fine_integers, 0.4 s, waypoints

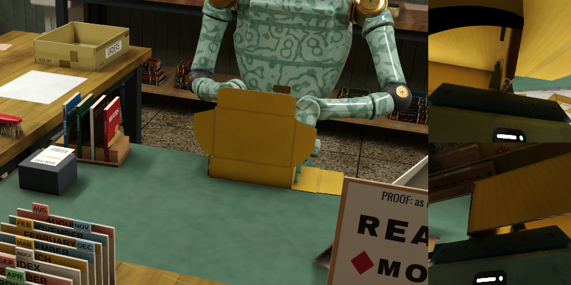R 464 -124 19, 50 -1 -86, 0 100 -1, 39. L 502 109 18, 59 -2 -81, 3 100 0, 2. Base. Camera 2109 259 839, -88 -22 -41, -26 96 5
46403,-12380,1856,-41,26147,-98,3864,50166,10867,1835,407,25126,-151,218,0,0,0

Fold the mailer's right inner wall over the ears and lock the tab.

46461,-13232,2141,-39,26172,-113,1835,49983,10819,1204,490,25227,-176,0,-2,-5,-3
